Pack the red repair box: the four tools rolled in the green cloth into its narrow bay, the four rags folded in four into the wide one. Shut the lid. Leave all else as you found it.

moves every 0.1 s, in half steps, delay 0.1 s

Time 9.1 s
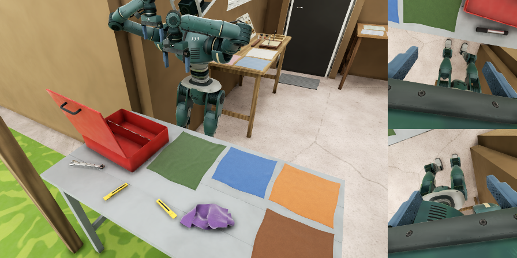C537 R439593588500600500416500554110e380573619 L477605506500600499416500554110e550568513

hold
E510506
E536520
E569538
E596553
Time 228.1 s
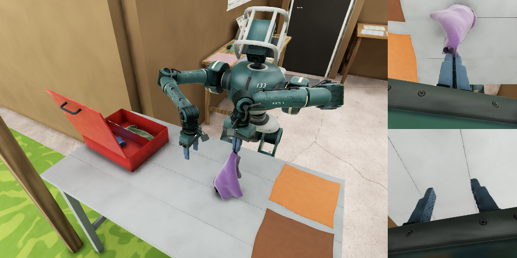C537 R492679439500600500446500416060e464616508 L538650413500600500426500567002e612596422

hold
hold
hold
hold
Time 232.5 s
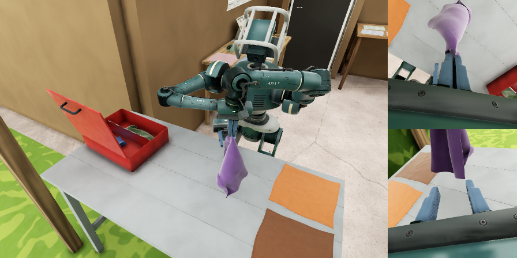C537 R533664437504535406400500495045e460643511 L531629410500600500400500508002e603587430

hold
hold
hold
hold
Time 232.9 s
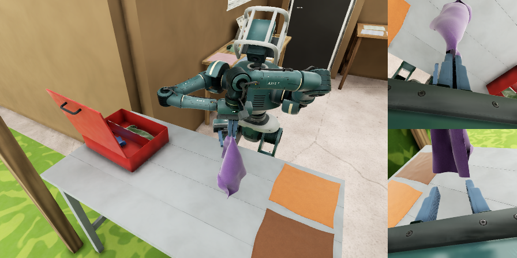C537 R533664437504535406400500495045e460643511 L531629410500600500400500508002e603587430

hold
hold
hold
hold
R489502492497486499497
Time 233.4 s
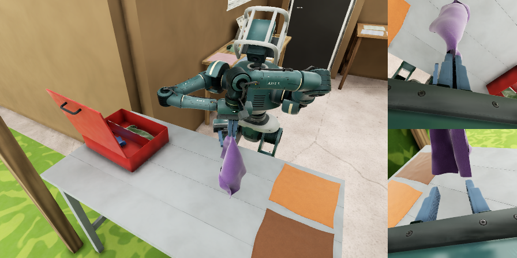C537 R533664437504535406400500495045e460643511 L531629410500600500400500508002e603587430

R477502485495470498496
R469502484495462498500
R470502486497462499500e467472575
R472502485497462499500e478466558
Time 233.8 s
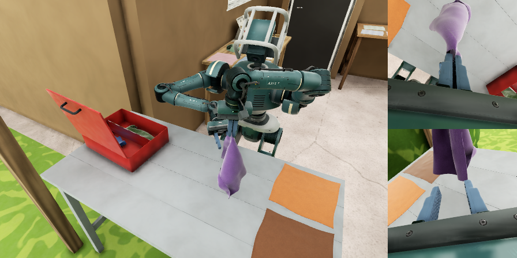C537 R529665434524532408403500475041e452640527 L531629410500600500400500508002e603587430

R473500487495462498496e485468546
R475502486495462498500
R478502484496466497500
R491502478496476497500
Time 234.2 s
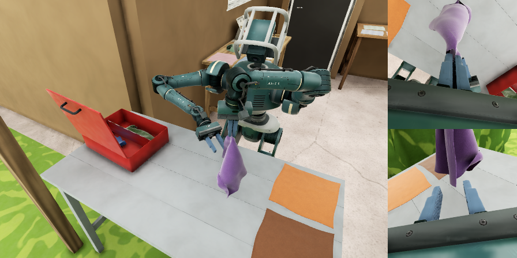C537 R523666431548529417414500450037e450633533 L531629410500600500400500508002e603588430

R507506474499486498500
R518510473500494500500
R520510474
R520510474
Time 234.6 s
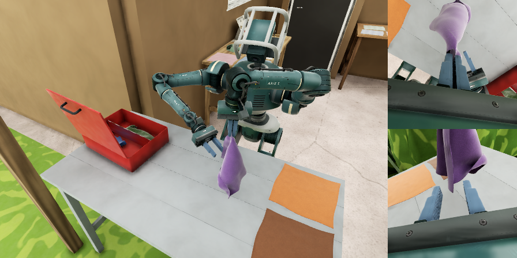C537 R524667425556528422419500442037e452633527 L532629410500600500400500508002e603588430

R519508475
R512506485
hold
hold
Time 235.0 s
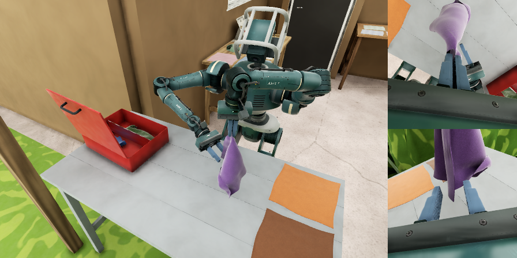C537 R527669421556528422419500442037e454634522 L532629410500600500400500508002e603588430

hold
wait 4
R503500496500500500491
R506502495500500500483
R507502496
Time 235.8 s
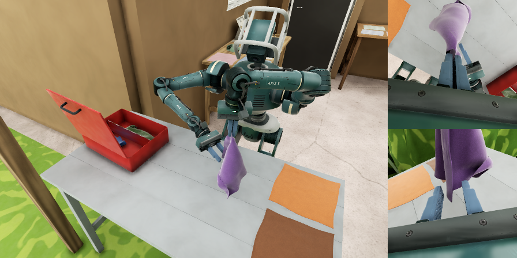C537 R528669421556528422418500442023e454635522 L531629410500600500400500508002e603588430

R507502496
hold
hold
hold
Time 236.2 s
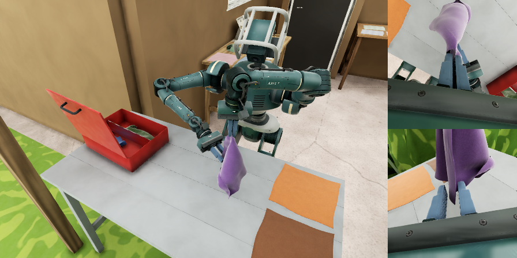C537 R529669420556528422418500442020e454635521 L531629410500600500400500508002e603588430

R500500500500500500480
hold
hold
hold
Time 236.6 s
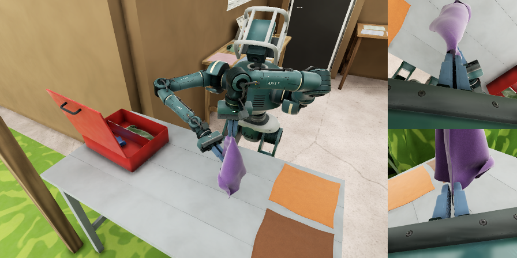C537 R529669420556528422418500442002e454635521 L531629410500600500400500508002e603588430

hold
hold
hold
hold
hold
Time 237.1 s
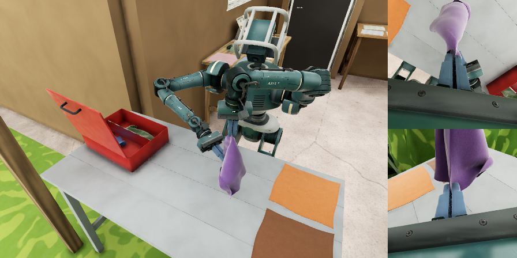C537 R529669420556528422418500442002e454635521 L531629410500600500400500508002e603588430

hold
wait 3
R487492502498502514500 L501502493500504500500e498498501
R474484502497502529500 L499504485500508500500e496500500
R468478503495504534500 L498506483500510500500
